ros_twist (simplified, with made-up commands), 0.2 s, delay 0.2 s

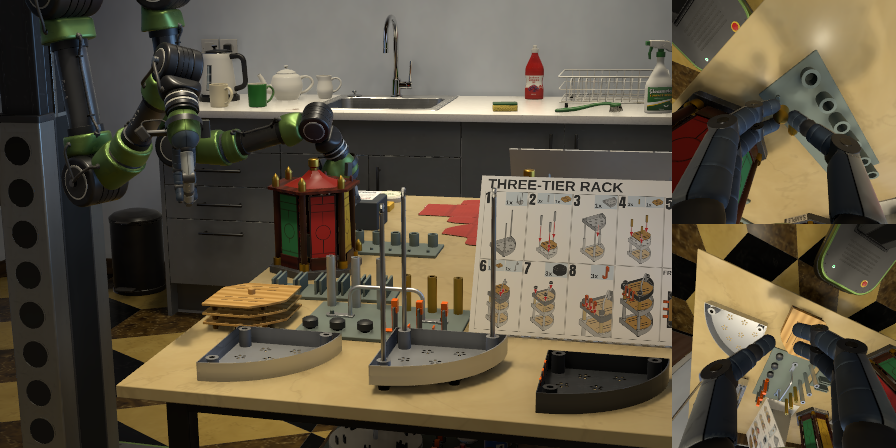R 404 -397 263, 0 0 -100, -49 87 0, 19, tips 0 -18 145, 12 18 147, -12 17 146. L 483 265 83, -5 -5 -100, 67 74 -7, 7, tips 0 12 145, 12 -13 147, -12 -12 146. Base. Camera 1209 -2120 639, -29 93 -22, 96 29 -2

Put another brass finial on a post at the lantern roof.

right_twist: {linear: {x: 0.000, y: 0.000, z: 0.000}, angular: {x: 0.00, y: 0.00, z: 0.00}}
right_gripper: {position: 0.019}
right_thumb: {thumb_x: 0.000, thumb_y: 0.000, thumb_z: 0.000}
right_index: {index_x: 0.000, index_y: 0.000, index_z: 0.000}
right_middle: {middle_x: 0.000, middle_y: 0.000, middle_z: 0.000}
left_twist: {linear: {x: -0.023, y: -0.057, z: 0.196}, angular: {x: 0.00, y: -0.01, z: -0.52}}
left_gripper: {position: 0.000}
left_thumb: {thumb_x: 0.000, thumb_y: 0.000, thumb_z: 0.000}
left_index: {index_x: 0.000, index_y: 0.000, index_z: 0.000}
left_middle: {middle_x: 0.000, middle_y: 0.000, middle_z: 0.000}
cmd_vel: {linear: {x: 0.000, y: 0.000}, angular: {z: 0.00}}
